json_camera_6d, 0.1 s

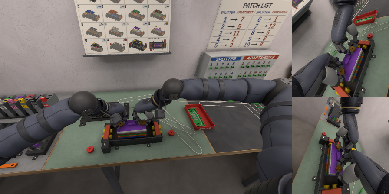R -12 113 534, 0 78 63, -94 -20 26, 16, tips 16 33 123, 24 63 125, 6 64 125, -10 40 63, -21 39 57. L -115 120 527, -1 78 62, -49 54 -69, 16, tips 16 -32 124, 24 -63 126, 6 -62 125, -10 -40 62, -21 -39 56. Base. Head -20 39. Camera 519, 0 -78 -62
{"right": {"position": [-0.012, 0.113, 0.534], "rotation": [-0.332, 0.593, -0.734, -0.943, -0.204, 0.261], "gripper": 0.016, "thumb": [0.016, 0.033, 0.123], "index": [0.024, 0.063, 0.125], "middle": [0.006, 0.064, 0.125], "ring": [-0.010, 0.040, 0.063], "little": [-0.021, 0.039, 0.057]}, "left": {"position": [-0.115, 0.120, 0.527], "rotation": [0.872, 0.309, -0.380, -0.490, 0.538, -0.686], "gripper": 0.016, "thumb": [0.016, -0.032, 0.124], "index": [0.024, -0.063, 0.126], "middle": [0.006, -0.062, 0.125], "ring": [-0.010, -0.040, 0.062], "little": [-0.021, -0.039, 0.056]}, "base": [0.000, 0.000, 0.000], "head": [-0.357, 0.675]}

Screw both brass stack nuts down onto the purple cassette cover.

{"right": {"position": [-0.013, 0.113, 0.535], "rotation": [-0.641, 0.480, -0.598, -0.767, -0.400, 0.501], "gripper": 0.001, "thumb": [0.016, 0.045, 0.119], "index": [0.023, 0.058, 0.124], "middle": [0.006, 0.056, 0.122], "ring": [-0.010, 0.040, 0.060], "little": [-0.020, 0.039, 0.055]}, "left": {"position": [-0.115, 0.119, 0.527], "rotation": [0.644, 0.475, -0.599, -0.765, 0.400, -0.505], "gripper": 0.001, "thumb": [0.016, -0.047, 0.119], "index": [0.022, -0.052, 0.122], "middle": [0.006, -0.054, 0.122], "ring": [-0.010, -0.040, 0.059], "little": [-0.021, -0.039, 0.054]}, "base": [0.000, 0.000, 0.000], "head": [-0.356, 0.675]}
